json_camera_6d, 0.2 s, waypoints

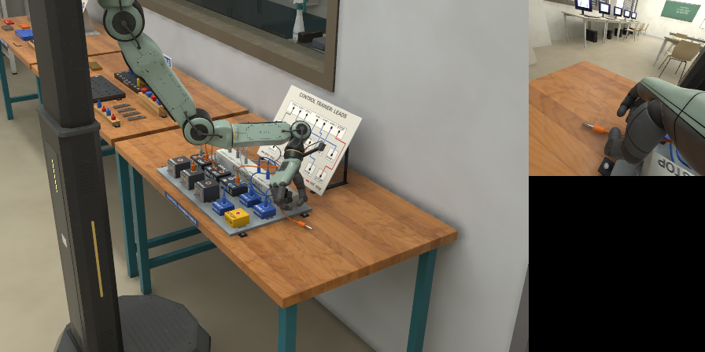R 99 107 2117, 25 96 10, -72 26 -64, 14, tips 22 33 129, 23 79 131, 8 53 90, -13 48 80. Base. Camera 1078, 1 -90 -44
{"arm": {"position": [0.099, 0.107, 2.117], "rotation": [0.647, -0.089, -0.757, -0.719, 0.259, -0.645], "gripper": 0.014, "thumb": [0.022, 0.033, 0.129], "index": [0.023, 0.079, 0.131], "middle": [0.008, 0.053, 0.090], "ring": [-0.013, 0.048, 0.080]}, "base": [0.000, 0.000, 0.000]}

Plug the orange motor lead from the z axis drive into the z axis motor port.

{"arm": {"position": [0.098, 0.114, 2.120], "rotation": [0.664, -0.064, -0.745, -0.716, 0.231, -0.659], "gripper": 0.014, "thumb": [0.023, 0.033, 0.129], "index": [0.023, 0.080, 0.131], "middle": [0.008, 0.053, 0.090], "ring": [-0.013, 0.048, 0.080]}, "base": [0.000, 0.000, 0.000]}
